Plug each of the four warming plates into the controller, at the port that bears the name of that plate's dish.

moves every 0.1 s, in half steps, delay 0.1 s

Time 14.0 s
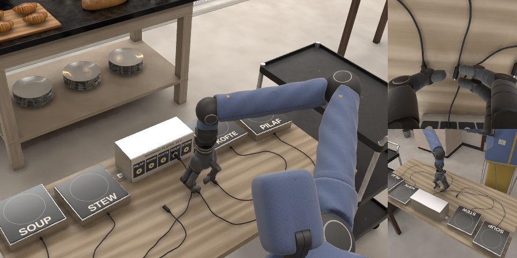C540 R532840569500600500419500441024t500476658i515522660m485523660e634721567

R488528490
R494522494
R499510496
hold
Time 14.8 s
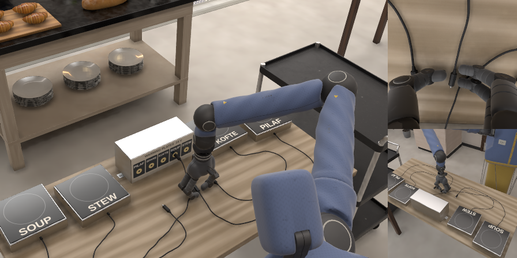C540 R530845568500600500419500441020t500478658i515520660m485522660e632722568

Rt500503500i500495500m500496500
Rt500503500i500495500m500496501
Rt500503500i500495500m500496501
Rt500503500i500495500m500496501
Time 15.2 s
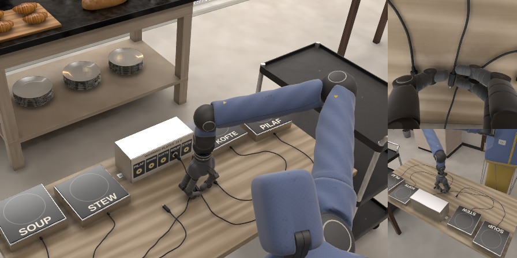C540 R530846568500600500419500441012t500482658i515514660m485518659e632722568

Rt500504500i500495500m500501500
Rt500499500i500499500m500500501
Rt500503498i500497498m500496499
Rt500508495i500493496m500492497
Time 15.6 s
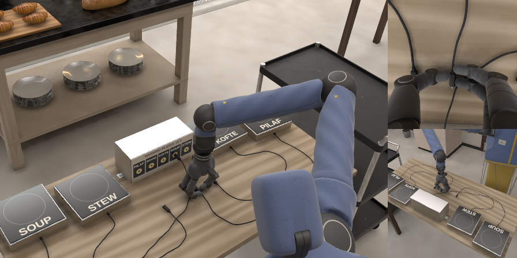C540 R530845568500600500419500441008t500484659i515511660m485517659e632722568

Rt500511494i500491495m500490496
R501500498t500510494i500491495m500491496
Rt500508496i500492496m500492497
Rt500506497i500494497m500494498
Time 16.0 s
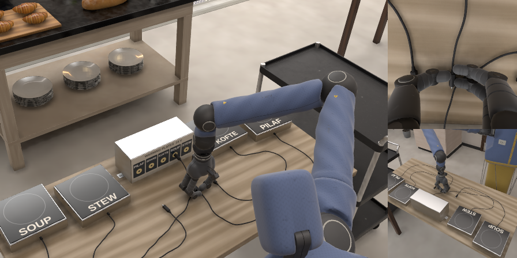C540 R530846568500600500419500441004t500486657i515510660m485515659e631722568

hold
R501496498t500504498i500495498m500495499
R499482502t500502499i500497499m500497500
R494466507
R484448506500498500500
R472440504499496498500t500502499
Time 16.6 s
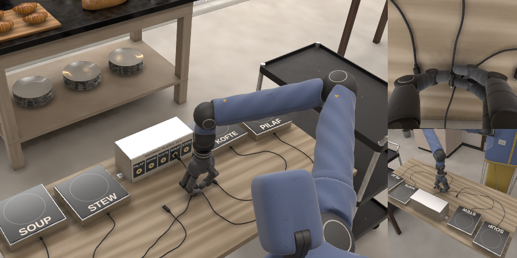C540 R530842569500600500419500441005t500485658i515510660m485515660e632721568

R449450497501494498500e446464505
R426466488500492500500t500503499e427464507
R413480482500490500500i500496498e412472509
R408488480500490500500e403482508
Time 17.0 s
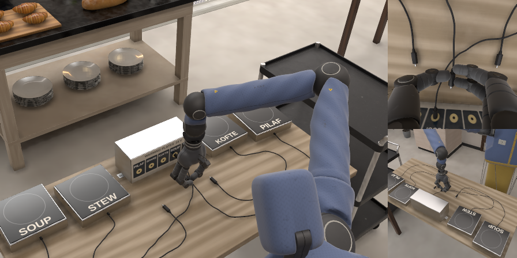C540 R519833569500600500422500437005t500485658i515510660m485515660e621714569

R406490478500490500500t500505498m500496498e405480505
R408490479499490502500
R413492482501490502500t500506497i500495497m500495498
R422498489502492501500
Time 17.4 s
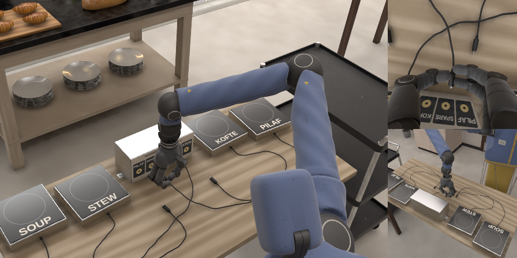C540 R499831565501600499427500432004t500485658i515510660m485514660e600709570

R438508504500494500500t500507497i500493497m500494498
R455516518499498502500
R473516521t500508496i500492496m500493497e475510501
R485510514
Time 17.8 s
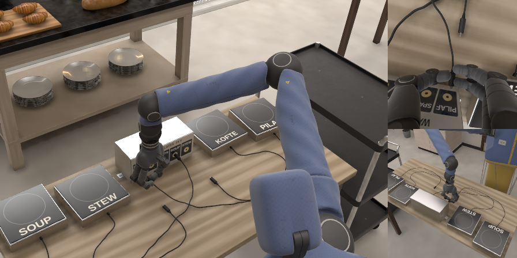C540 R485833566501600499430500429004t500486659i515510661m485514660e586709570

R494502505t500509494i500491495m500492496
hold
R501496498t500510494i500490495
hold
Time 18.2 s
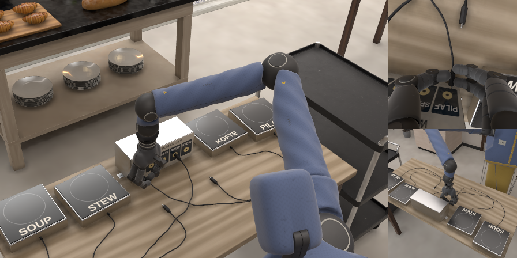C540 R483835568501600499430500429004t500486659i515510661m485514660e583709569

Rt500511493i500490494m500491495
hold
Rt500512492i500489493
hold
